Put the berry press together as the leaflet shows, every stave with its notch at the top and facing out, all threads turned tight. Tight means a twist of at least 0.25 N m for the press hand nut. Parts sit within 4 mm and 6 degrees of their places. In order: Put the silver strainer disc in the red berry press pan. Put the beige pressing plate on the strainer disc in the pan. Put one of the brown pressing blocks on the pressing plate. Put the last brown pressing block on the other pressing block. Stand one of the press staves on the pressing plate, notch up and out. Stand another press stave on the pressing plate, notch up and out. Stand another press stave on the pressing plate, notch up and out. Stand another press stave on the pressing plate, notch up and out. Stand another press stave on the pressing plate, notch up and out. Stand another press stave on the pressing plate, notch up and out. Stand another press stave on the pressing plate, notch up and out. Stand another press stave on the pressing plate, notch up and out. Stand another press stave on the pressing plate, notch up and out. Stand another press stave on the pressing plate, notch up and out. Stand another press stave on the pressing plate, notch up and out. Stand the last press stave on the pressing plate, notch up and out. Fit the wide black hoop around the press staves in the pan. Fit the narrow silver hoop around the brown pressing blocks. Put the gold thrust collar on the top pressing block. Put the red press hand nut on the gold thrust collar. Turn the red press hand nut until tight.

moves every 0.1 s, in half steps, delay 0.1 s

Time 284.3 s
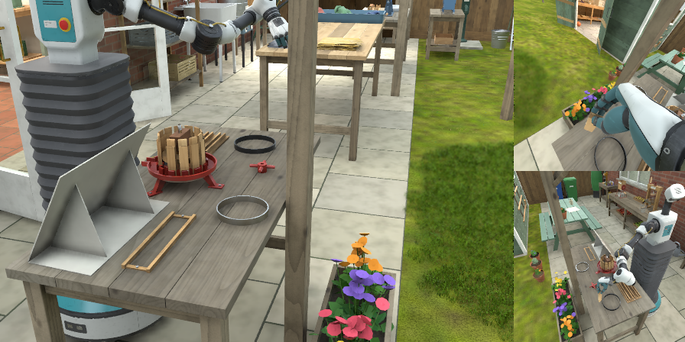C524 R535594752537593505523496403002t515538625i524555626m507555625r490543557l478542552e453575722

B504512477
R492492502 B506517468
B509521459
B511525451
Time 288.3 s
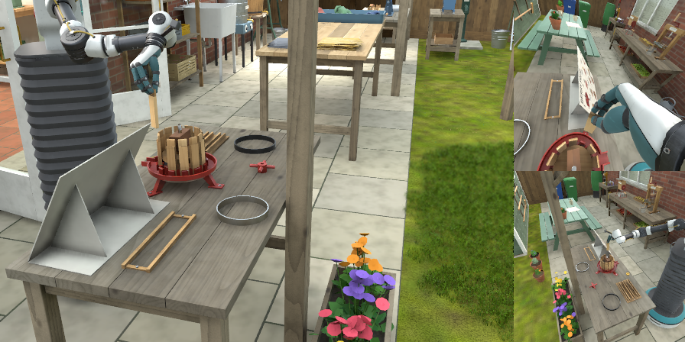C524 R418601639523593470427496432002t516538625i524555626m506555625r490543557l478542552e349576693

R505546506
R505576506t500509497m500497498
R504592505
R504602508
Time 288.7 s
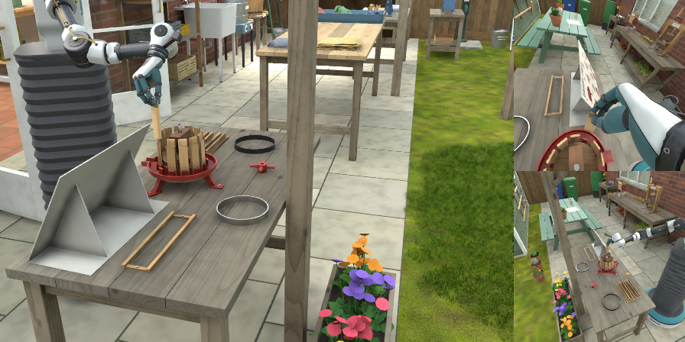C524 R419616640523593470427497432002t516538625i524555626m506555625r490543557l478542552e350583698

R506592509
R505574511
R503550509
R503524507
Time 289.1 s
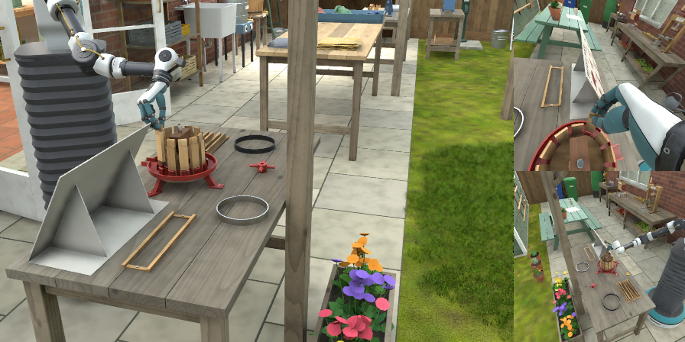C524 R421633641523592470427496432002t516538625i524555626m507555625r490543557l478542552e353590705

R499506504
hold
hold
hold
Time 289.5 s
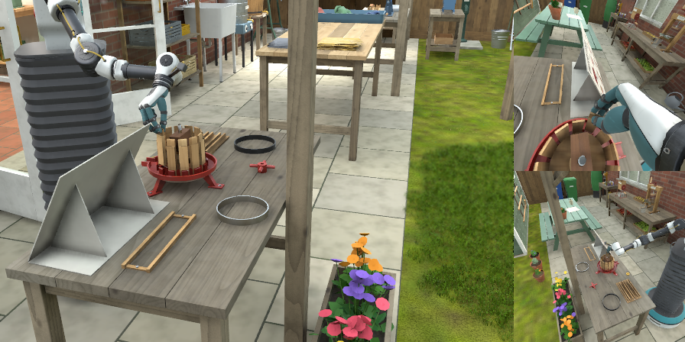C524 R421634641524592470427496432002t516538625i524555626m507555625r490543557l478542552e354591706

hold
hold
hold
R497494501
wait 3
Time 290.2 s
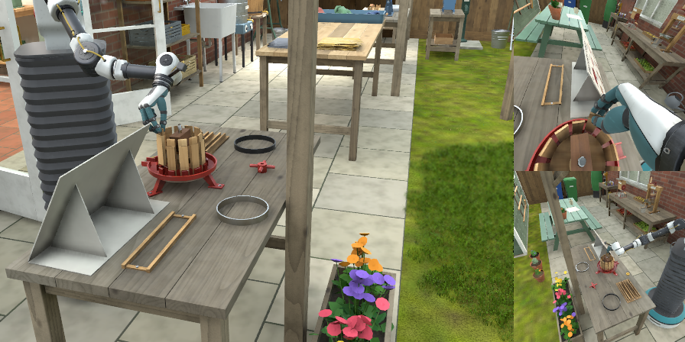C524 R421634641524592470427496432002t516538625i524555626m507555625r490543557l478542552e354591706

R499496509502502497500
R498500513503506495500
R498502511
R497506505
R499506502
